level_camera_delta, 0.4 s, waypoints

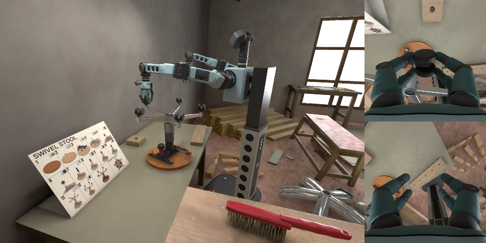R 57 199 1629, 0 100 0, 80 0 59, 58, tips 19 -37 131, 19 37 131, -19 37 131, -19 -36 131. L -240 289 1240, 1 100 0, 34 0 94, 36, tips 19 25 130, 19 -27 131, -19 -25 130, -19 25 130. Base. Camera 670, 1 34 94, 100 -2 0

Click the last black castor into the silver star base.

R500501501500500500499t500500500i500500500m500501500r500500500 L501505501498500498485t499469485i500548472m500545472r501456473 B500500500
